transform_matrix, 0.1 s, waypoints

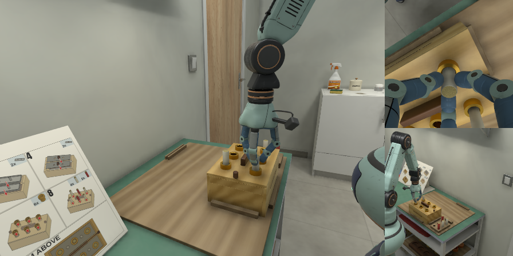R 289 232 150, 2 0 -100, 69 73 2, 15, tips 0 -15 146, 14 8 147, -14 8 147. Base. Camera 42 701 399, 68 -66 -30, -71 -71 -5
matrix: -0.725 0.688 0.021 0.289 0.688 0.726 0.005 0.232 -0.012 0.018 -1.000 0.150; gripper: 0.015; thumb: 0.000 -0.015 0.146; index: 0.014 0.008 0.147; middle: -0.014 0.008 0.147
base: 0.000 0.000 0.000

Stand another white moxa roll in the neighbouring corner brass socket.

matrix: -0.726 0.688 0.021 0.289 0.688 0.726 0.004 0.232 -0.012 0.018 -1.000 0.150; gripper: 0.035; thumb: 0.000 -0.026 0.146; index: 0.022 0.013 0.146; middle: -0.023 0.013 0.147
